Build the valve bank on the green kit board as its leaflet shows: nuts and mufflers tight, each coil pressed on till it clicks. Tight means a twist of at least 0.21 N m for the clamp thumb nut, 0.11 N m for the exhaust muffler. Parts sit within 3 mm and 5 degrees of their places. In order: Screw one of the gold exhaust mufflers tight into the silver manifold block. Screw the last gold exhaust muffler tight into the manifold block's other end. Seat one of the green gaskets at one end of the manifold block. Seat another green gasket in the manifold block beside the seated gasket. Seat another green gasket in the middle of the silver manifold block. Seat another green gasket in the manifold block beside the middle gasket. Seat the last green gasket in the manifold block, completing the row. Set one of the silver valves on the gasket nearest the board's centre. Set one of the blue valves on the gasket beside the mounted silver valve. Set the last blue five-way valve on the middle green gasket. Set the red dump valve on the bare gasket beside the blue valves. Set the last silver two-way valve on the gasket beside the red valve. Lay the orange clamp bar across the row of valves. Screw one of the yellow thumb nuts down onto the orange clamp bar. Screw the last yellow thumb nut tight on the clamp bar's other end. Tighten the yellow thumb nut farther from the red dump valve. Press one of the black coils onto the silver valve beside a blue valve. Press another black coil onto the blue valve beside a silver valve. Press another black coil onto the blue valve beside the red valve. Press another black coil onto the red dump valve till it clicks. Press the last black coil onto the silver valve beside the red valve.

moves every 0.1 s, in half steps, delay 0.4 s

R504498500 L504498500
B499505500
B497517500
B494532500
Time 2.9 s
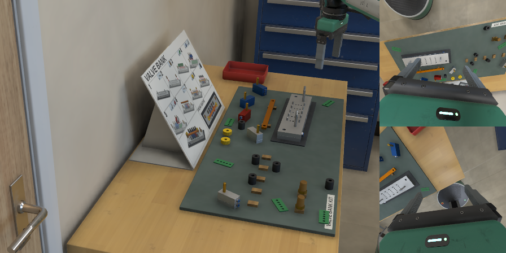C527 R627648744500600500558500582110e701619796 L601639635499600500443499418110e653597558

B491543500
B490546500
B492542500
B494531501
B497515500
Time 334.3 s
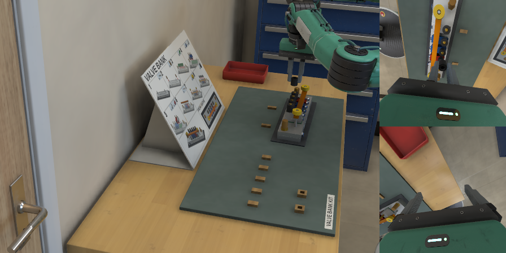C527 R613673764500600500558500582110e703626787 L588671677500600500404500529020e603624586

hold
hold
hold
hold
hold
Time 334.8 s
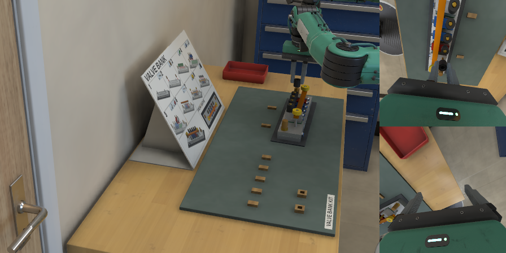C527 R613673763500600500558500582110e703626787 L591677685500600500404500529020e602625593

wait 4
L503500502
L503504502
L503508502
L504510500
L504512500
L503516499
L502518501
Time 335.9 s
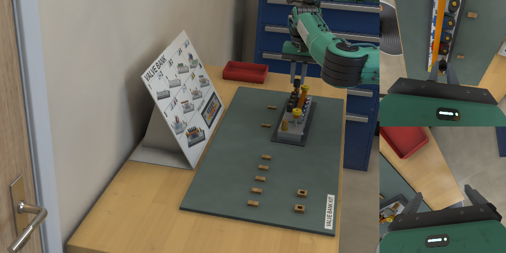C527 R613673763500600500558500582110e703626787 L591677685500600500404500529020e602626593

L502518501
L503522499
L503524499
L503514499
hold
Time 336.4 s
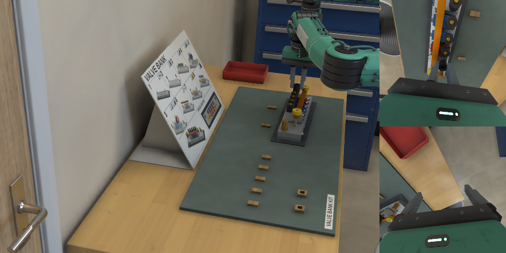C527 R613673763500600500558500582110e703626787 L591682685500600500404500529020e602628593

L503504502
L503502502
hold
L503500499
hold
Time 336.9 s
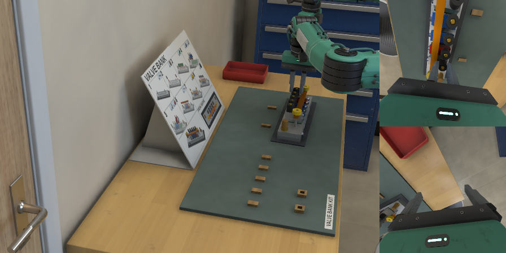C527 R613672763500600500558500582110e703626787 L591685685499600500404499529020e602629593

hold
L503500502500500500514
hold
L503500499
L503498499
L503486499
L503470499
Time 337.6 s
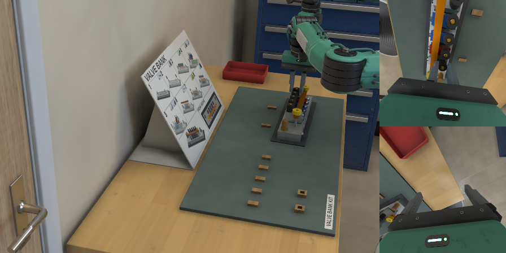C527 R613673764500600500558500582110e703626787 L591685685500600500404500529031e602629593

L500446484
L497426457
L493420430e515470444
L490428412e522474428
L491446417e523482435
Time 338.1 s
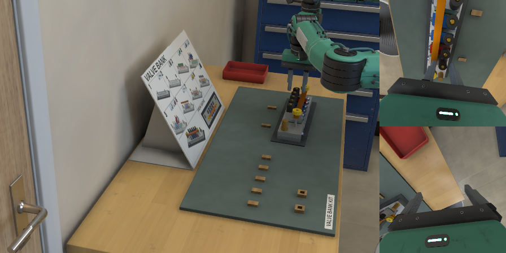C527 R613673764500600500558500582110e703626787 L591683685500600500404500529034e602628593

L495464440
L498478467
L501490487
hold
L503498499
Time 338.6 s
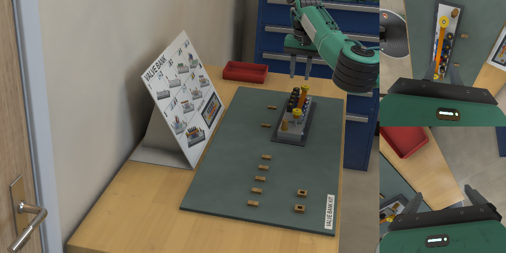C527 R613672763500600500558500582110e703626787 L589665668500600501404499529034e606622577

hold
hold
hold
hold
hold
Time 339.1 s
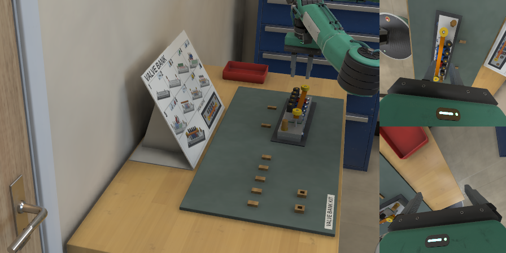C527 R613673764500600500558500582110e703626787 L588663663500600501404500529034e608622573

hold
hold
hold
hold
hold
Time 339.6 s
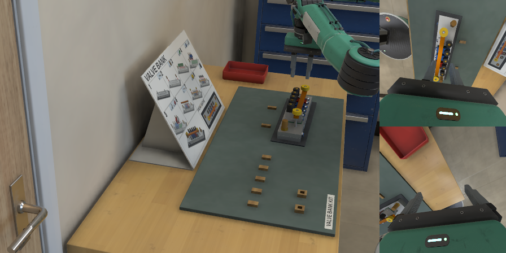C527 R613673763500600500558500582110e703626787 L588663663500600500404500529034e608622573

done
